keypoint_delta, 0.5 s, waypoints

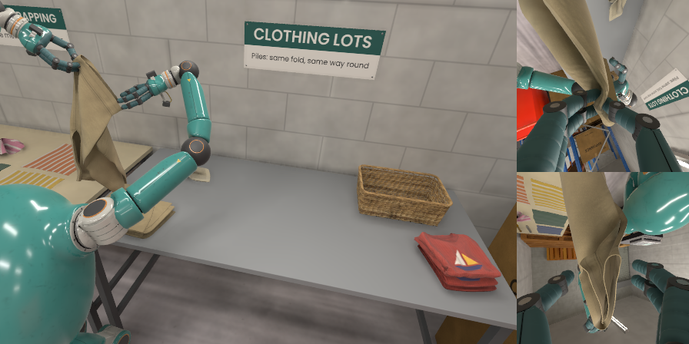R -437 337 994, -88 35 -32, 34 -1 -94, 78, tips 0 -48 146, 12 47 146, -12 47 147. L -555 223 972, 77 62 15, 19 -45 87, 0, tips 0 5 145, 12 -11 147, -12 -11 146. Base. Camera 828, 2 52 85, 100 -4 0

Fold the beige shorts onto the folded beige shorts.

R469511490499500504501500495t500500500i500500500m500500500 L500500500500499500500499500t500476485i500522489m500519491 B500500500
